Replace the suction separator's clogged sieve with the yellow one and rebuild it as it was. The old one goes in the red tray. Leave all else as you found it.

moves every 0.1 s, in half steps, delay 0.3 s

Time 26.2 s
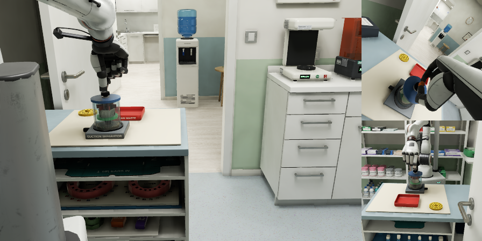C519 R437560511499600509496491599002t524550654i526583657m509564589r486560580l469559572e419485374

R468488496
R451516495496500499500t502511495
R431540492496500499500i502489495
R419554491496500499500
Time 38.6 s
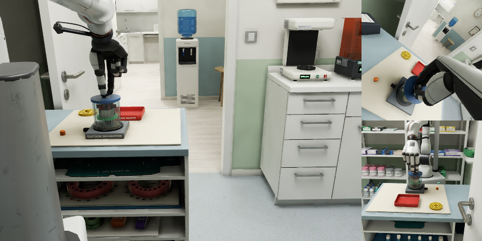C519 R436559511500600500496500600024t523541677i534586678m508585678r485561580l469559572e421484379

R502504516t499492499i500511500m500512500r501497505l501496504
R516502521t498493500r500497509l501498507
R530500525t499496499r500498507l500499505
R524500537t499500500r500500505l500500503
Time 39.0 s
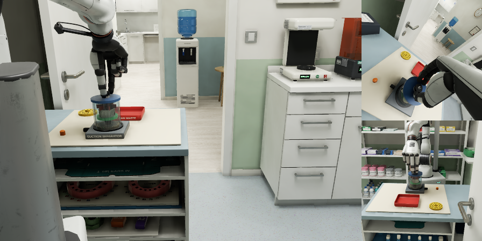C519 R436560513500600499496501600038t522534677i534593678m508593678r485560582l469558574e421484380

R506498544t499502500r500500503l501500502
R482500540t500504500r500500503l501500502
R460498527t502506500r500500503l501500502
R451498501t505507500l500500503
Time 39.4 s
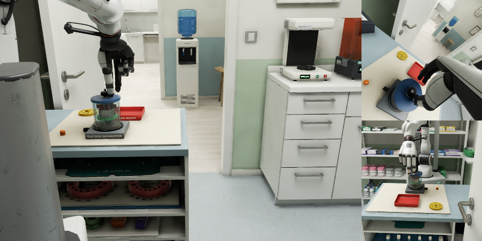C519 R441560520500600499496501600052t520525676i534599678m508599678r486558590l469556580e423484387

R452500476t510504501r500500502
R467500455t512497502
R492500446t508491502l501500501
R520500453t502487502
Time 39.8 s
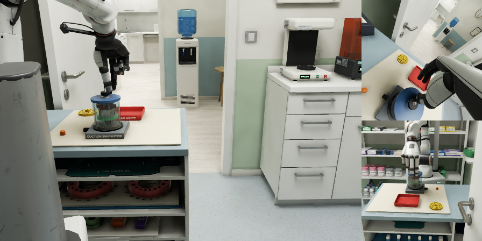C519 R434560524501600499495501600039t515539675i534599678m508599678r486558593l469556583e423485392

R539498469t498488501
R546500494t495491501
R543500515t493496500
R526500534t494500500
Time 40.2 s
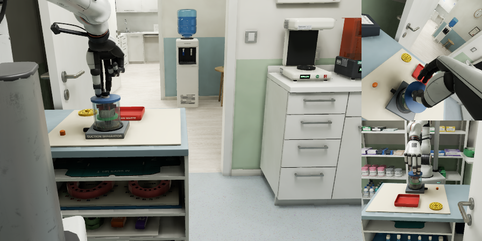C519 R433560515500600500496500600045t529532677i534599678m508599678r486558594l470556585e422484383

R506500544t496503499
R480500541t498504499
R460498527t500507499
R451498503t504508500
